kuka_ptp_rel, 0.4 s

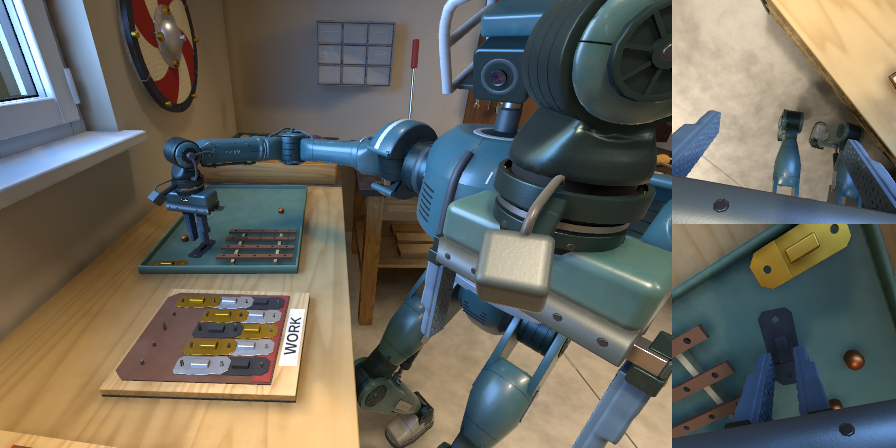R joints 77 69 -70 83 -95 98 -28, 471 -464 47, -1 1 -100, 66 -75 -1, 19. L joints 143 47 -120 99 -55 97 -135, 415 243 250, 0 0 -100, 0 -100 0, 110. Torso joints 243. Base. Camera 613 307 455, -52 -72 -46, -82 58 2

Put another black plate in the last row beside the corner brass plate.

R: PTP_REL {A1 -1.89, A2 0.28, A3 -0.49, A4 0.53, A5 -0.23, A6 -2.28, A7 0.25}
